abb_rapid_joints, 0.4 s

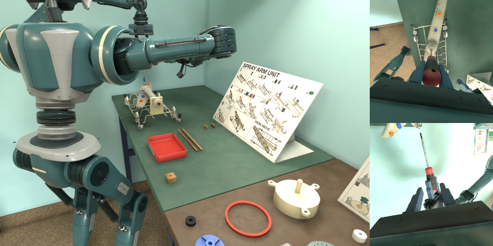R joints 117 71 -131 112 -162 -42 -113, 439 -151 288, 20 98 -5, -98 20 -1, 42. L joints 134 -6 -125 68 -34 80 77, 462 -51 302, 0 2 -100, 40 -92 -2, 31. Torso joints 388. Base. Camera -594 -688 466, 85 33 -42, 36 -93 0
T_ROB_R: MoveAbsJ [117.5,70.6,-130.9,112.4,-162.3,-42.2,-112.7], vmax, fine, tool0;
T_ROB_R: g_MoveTo 42.3;
T_ROB_L: MoveAbsJ [134.4,-6.2,-125.4,68.3,-33.8,80.1,77.2], vmax, fine, tool0;
T_ROB_L: g_MoveTo 31.3;
Set_torso [387.8];
Set_base [0.0,0.0,0.0];

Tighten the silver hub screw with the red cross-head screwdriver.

T_ROB_R: MoveAbsJ [117.4,70.6,-130.9,112.4,-162.3,-42.2,-112.8], vmax, fine, tool0;
T_ROB_L: MoveAbsJ [134.8,-6.8,-127.3,68.8,-32.1,78.7,122.9], vmax, fine, tool0;
T_ROB_L: g_MoveTo 0.0;
